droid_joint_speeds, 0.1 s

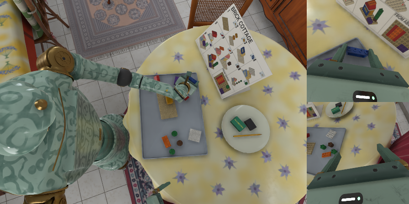R joints 5 59 -10 129 58 -62 -141, 464 -297 166, 72 26 -64, 34 -94 0, 110. L joints 45 8 -30 60 0 -89 -77, 643 298 47, 52 58 -62, 75 -66 1, 63. Torso joints 306. Base. Camera 384 -83 1039, 2 25 -97, 100 -6 1

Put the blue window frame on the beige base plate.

[-0.01, 0.00, 0.00, 0.01, 0.00, 0.00, 0.00, 0.00, -0.09, 0.06, 0.07, 0.37, 0.11, -0.19, -0.15, 0.52, 0.000, 0.000, 0.000, 0.00]
